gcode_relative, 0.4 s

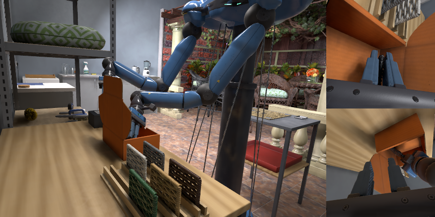R 567 -228 180, 20 62 -75, -95 31 0, 30. L 551 56 66, 42 70 -58, 77 6 63, 14. Base. Camera 837 770 346, -50 -84 -20, -86 50 5

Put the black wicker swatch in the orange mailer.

T2 G91 G1 X0.6 Y-0.3 Z0.4 A0.0 B0.0 C0.0 S67.7
